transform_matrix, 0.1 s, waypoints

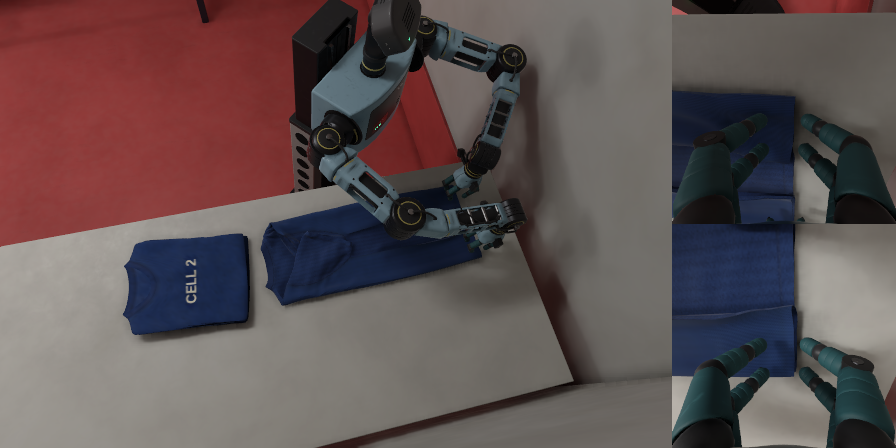R 556 -81 40, -5 -7 -100, 65 75 -9, 33, tips 19 -25 131, 19 24 131, -19 25 131, -19 -24 131. L 413 37 39, -6 -7 -100, 65 75 -9, 34, tips 19 25 131, 19 -25 131, -19 -25 131, -19 25 131. Base. Camera 417 -768 1362, -18 33 -93, 82 58 5
right matrix: -0.754 0.654 -0.054 0.556 0.656 0.751 -0.068 -0.081 -0.003 -0.087 -0.996 0.040; gripper: 0.033; thumb: 0.019 -0.025 0.131; index: 0.019 0.024 0.131; middle: -0.019 0.025 0.131; ring: -0.019 -0.024 0.131
left matrix: -0.756 0.652 -0.056 0.413 0.654 0.753 -0.071 0.037 -0.004 -0.090 -0.996 0.039; gripper: 0.034; thumb: 0.019 0.025 0.131; index: 0.019 -0.025 0.131; middle: -0.019 -0.025 0.131; ring: -0.019 0.025 0.131
base: 0.000 0.000 0.000

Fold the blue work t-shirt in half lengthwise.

right matrix: -0.754 0.654 -0.058 0.556 0.657 0.751 -0.066 -0.082 0.000 -0.088 -0.996 0.026; gripper: 0.034; index: 0.019 0.025 0.131; ring: -0.019 -0.025 0.131
left matrix: -0.756 0.652 -0.057 0.412 0.654 0.753 -0.071 0.037 -0.003 -0.091 -0.996 0.025; thumb: 0.019 0.025 0.132
